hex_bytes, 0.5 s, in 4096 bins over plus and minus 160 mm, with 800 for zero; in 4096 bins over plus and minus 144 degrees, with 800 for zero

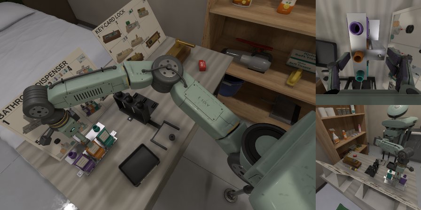R -349 594 257, 0 100 -1, -84 1 55, 95. Base. Camera 1509, -7 83 55, 100 9 0

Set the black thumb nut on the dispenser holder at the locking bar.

748720615800800800366800800800
